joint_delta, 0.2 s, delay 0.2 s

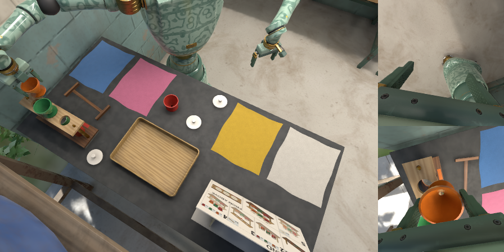R joints 85 108 -79 67 -122 111 -117, 193 -757 240, 1 1 -100, -63 77 0, 76. L joints 40 73 -54 127 98 -101 81, 343 332 85, 0 0 -100, 0 -100 0, 110. Torso joints 342. Base. Camera 935 -290 1035, -37 12 -92, 35 93 -2

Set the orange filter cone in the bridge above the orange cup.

R479444518394495494452497 B500500500
